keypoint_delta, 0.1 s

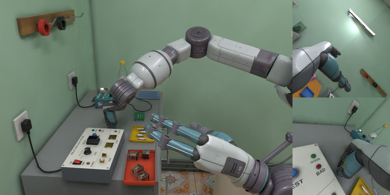R -166 584 1059, 0 100 1, -44 -1 90, 23, tips 21 28 153, 22 89 155, 9 54 89. L 66 267 497, -61 -10 79, 71 39 59, 119, tips 21 13 152, 30 -130 154, 6 -130 154. Camera 1405, 0 37 93, 100 1 0

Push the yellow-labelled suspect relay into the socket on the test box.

R500500500502500496498500504t500499500m500501503 L500500500
